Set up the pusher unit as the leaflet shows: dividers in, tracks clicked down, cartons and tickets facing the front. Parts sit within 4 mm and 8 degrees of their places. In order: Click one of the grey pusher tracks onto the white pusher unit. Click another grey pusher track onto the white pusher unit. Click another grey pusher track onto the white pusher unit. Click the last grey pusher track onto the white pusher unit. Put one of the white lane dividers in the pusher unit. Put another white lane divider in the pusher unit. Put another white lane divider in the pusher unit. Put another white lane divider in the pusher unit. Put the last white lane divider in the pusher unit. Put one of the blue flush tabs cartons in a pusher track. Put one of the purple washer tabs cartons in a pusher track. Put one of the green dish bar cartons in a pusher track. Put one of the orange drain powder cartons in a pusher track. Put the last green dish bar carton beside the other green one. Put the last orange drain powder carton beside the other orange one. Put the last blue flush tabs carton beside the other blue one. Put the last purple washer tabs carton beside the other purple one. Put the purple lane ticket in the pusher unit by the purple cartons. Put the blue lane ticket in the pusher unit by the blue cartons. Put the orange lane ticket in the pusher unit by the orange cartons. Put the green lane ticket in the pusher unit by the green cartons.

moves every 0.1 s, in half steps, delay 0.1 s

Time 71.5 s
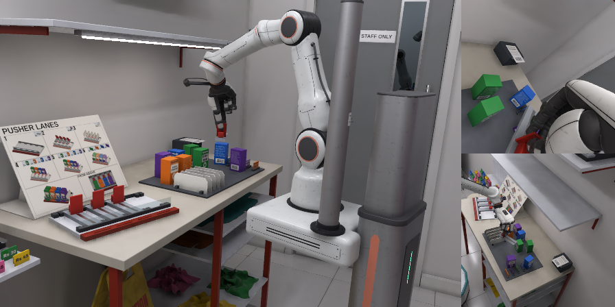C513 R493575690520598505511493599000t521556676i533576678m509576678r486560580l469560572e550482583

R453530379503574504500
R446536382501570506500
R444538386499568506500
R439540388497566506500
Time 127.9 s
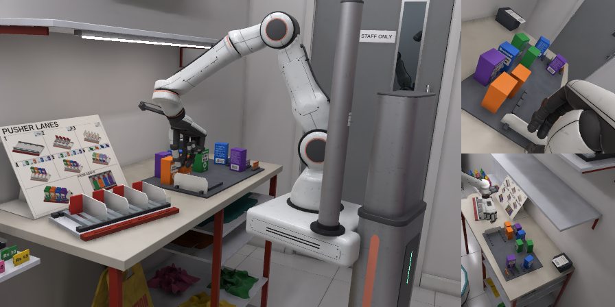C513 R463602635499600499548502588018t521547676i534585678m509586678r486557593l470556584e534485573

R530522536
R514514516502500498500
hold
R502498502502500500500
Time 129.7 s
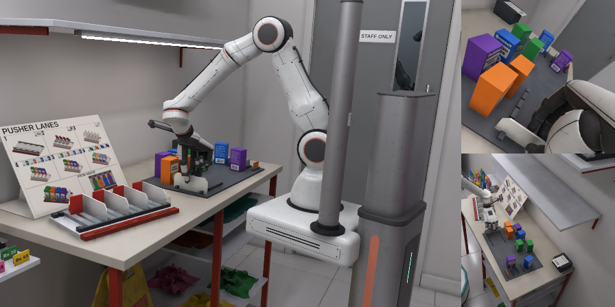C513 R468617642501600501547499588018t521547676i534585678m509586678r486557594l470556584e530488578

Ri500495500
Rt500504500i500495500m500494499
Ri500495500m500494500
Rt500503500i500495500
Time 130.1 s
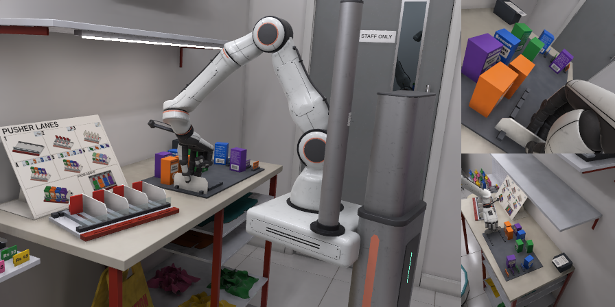C513 R468617642501600501547499588008t522551676i534580678m509580678r486557594l470556584e530488578

Rt500503500i500495500m500496500
Rt500499500i500498500m500499500
Rt500505498i499498499m500497498r500501499l500500499
Rt501513496i498495498m499494497r500500496l500500496
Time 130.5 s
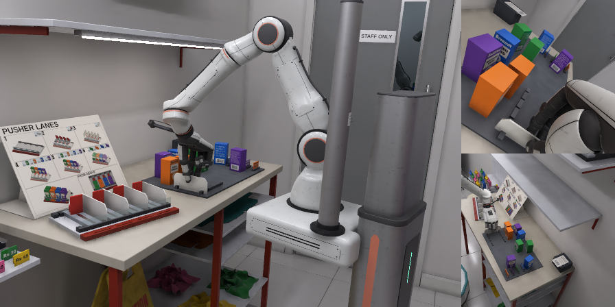C513 R468617642501600501547499588002t522552677i534575678m509575678r486557593l470556584e530488578

Rt502519494i498493497m499492496l501500496
Rm499492496r500500496l501501496
R502494500i498491496m499490495r500500496l501501496
R502482500r500500496
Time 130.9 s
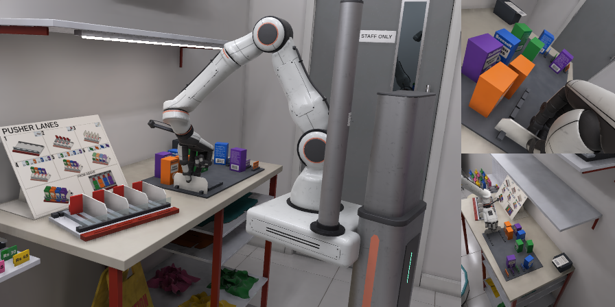C513 R468617642501600501547499588000t522555676i534575678m509575678r486557589l470556580e530488578

R502466500r500501496l501501497
R502452498i498492497r500501496l500501497
R500442496500492500500
R492438487500470500500r499501496l500501497
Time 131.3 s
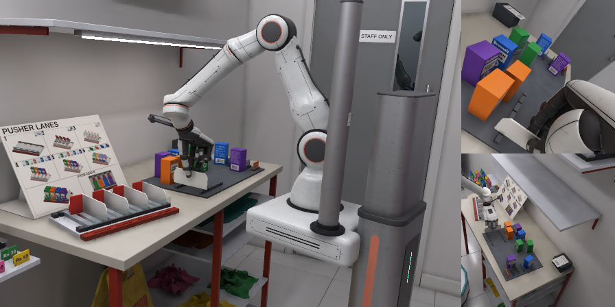C513 R468611642501600501547499588000t522555676i534574678m509574678r486557585l470558576e533486577

R479442471500448498500
R460444451500430498500
R444448433500422498500t501517494r500502498l500501499
R432454417502422500500
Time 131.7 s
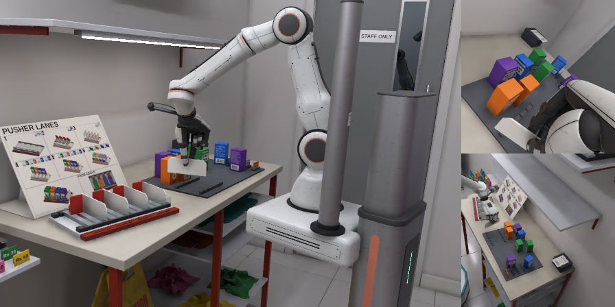C513 R463598636502600501514499599000t522555676i534575678m509574678r486558581l469559573e545481570

R425460408502424500500
R420462401500426500500r499502499
R416464399498428500500
R414466399498432502500
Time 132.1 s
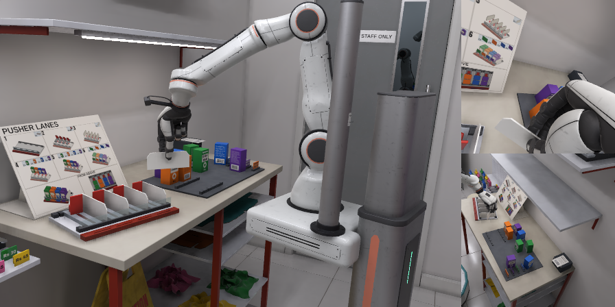C513 R445589614503600504452497588000t521555676i534575678m509574678r486560579l469560573e554478564

R414468399498434502500
R416470399498436502500
R416472399498438504500
R418474401498440504500
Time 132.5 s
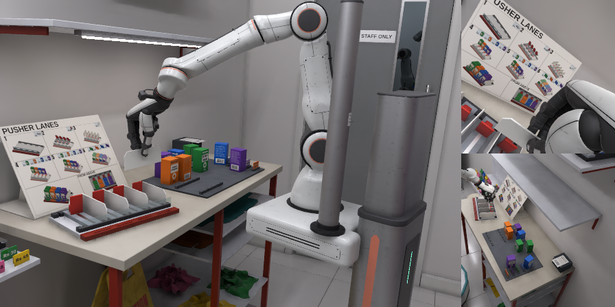C513 R427582592502600506416498554000t521555676i534575678m509574678r485561579l469560573e550479563

R421478408498440504500
R430482417498444504500
R437486426498450504500
R442488432498452504500
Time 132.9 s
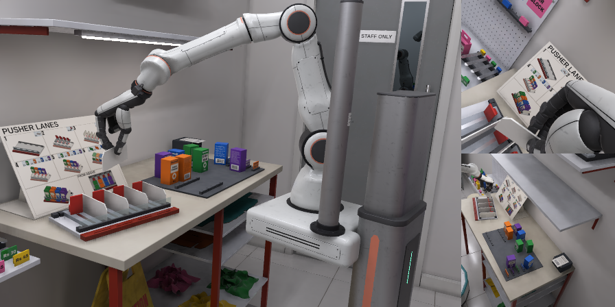C513 R412578575499600507402498518000t521555676i534575678m509574678r485561579l469560573e544481563

R446492435498452504500
R451496441496452503500
R458502448496452503500
R460508453496450503500
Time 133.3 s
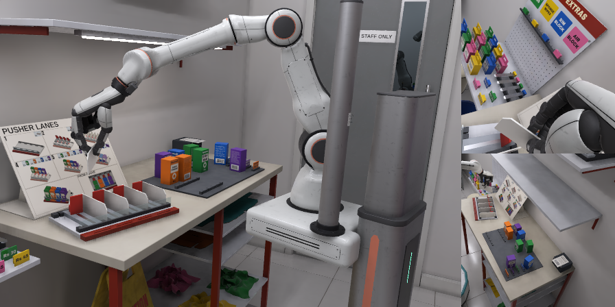C513 R400577560496600507402498482000t521555676i534575678m509574678r485561579l469560573e534484563

R465518457498450502500
R468534464498448502500
R475552471496448501500
R482572480496452501500
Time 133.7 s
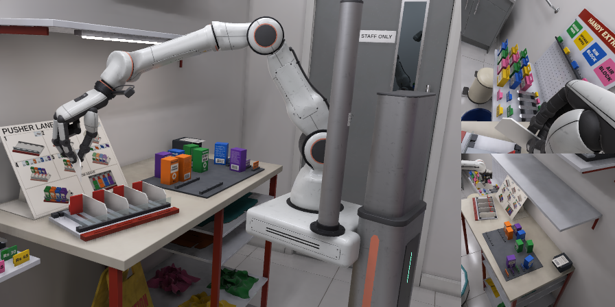C513 R392581551494600506416498447000t521555676i534575678m509574678r485561579l469560573e521491564

R490588487496462501500
R495598493496478501500
R500590498496492501500
R502566500
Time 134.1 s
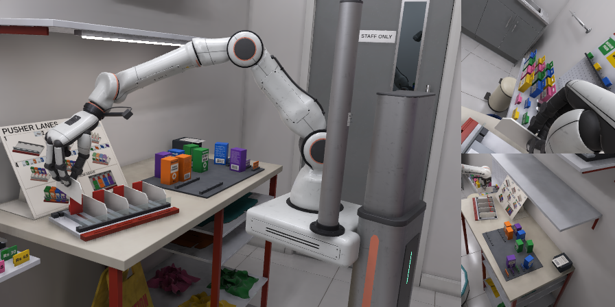C513 R389598547492600503434497425000t521555676i534575678m509574678r485561579l469560573e509500566

R504536500
hold
R504502500500500500500
hold
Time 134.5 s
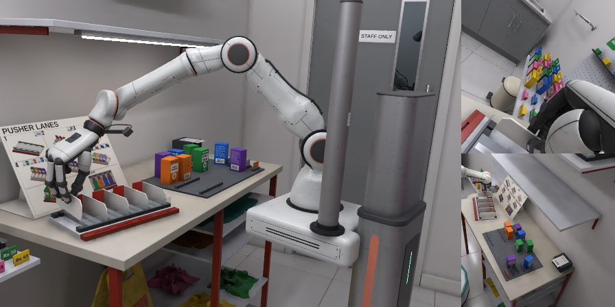C513 R389608547492600502434496425000t521555676i534575678m509574678r485561579l469560573e506503567

hold
hold
R505508495502498500500
R507518493504496499500
R507518493
